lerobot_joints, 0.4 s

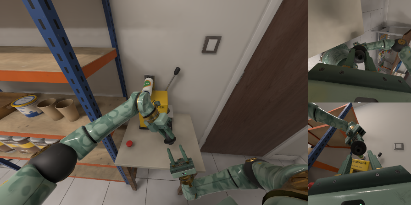R joints 24 41 -87 85 -74 -131 -30, 350 -211 176, 63 16 76, -26 -88 40, 48. L joints 76 -10 -72 67 -117 97 -11, 395 -196 235, -39 -46 -80, -66 -47 59, 27. Torso joints 299. Base. Head -22 38. Camera 162 -32 647, 73 -29 -62, -37 -93 0
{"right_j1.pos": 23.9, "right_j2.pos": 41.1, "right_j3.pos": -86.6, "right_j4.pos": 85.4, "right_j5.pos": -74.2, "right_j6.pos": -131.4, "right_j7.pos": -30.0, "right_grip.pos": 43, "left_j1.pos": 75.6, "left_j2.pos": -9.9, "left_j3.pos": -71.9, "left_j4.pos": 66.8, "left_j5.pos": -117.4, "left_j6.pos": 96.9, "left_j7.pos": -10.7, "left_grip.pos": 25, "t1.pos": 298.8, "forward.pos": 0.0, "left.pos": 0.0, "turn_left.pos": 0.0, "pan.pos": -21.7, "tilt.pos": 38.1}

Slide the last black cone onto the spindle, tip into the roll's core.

{"right_j1.pos": 27.1, "right_j2.pos": 41.5, "right_j3.pos": -87.4, "right_j4.pos": 89.6, "right_j5.pos": -74.7, "right_j6.pos": -128.4, "right_j7.pos": -34.6, "right_grip.pos": 43, "left_j1.pos": 75.6, "left_j2.pos": -9.9, "left_j3.pos": -71.9, "left_j4.pos": 66.8, "left_j5.pos": -117.4, "left_j6.pos": 96.9, "left_j7.pos": -10.7, "left_grip.pos": 0, "t1.pos": 298.9, "forward.pos": 0.0, "left.pos": 0.0, "turn_left.pos": 0.0, "pan.pos": -21.7, "tilt.pos": 38.1}
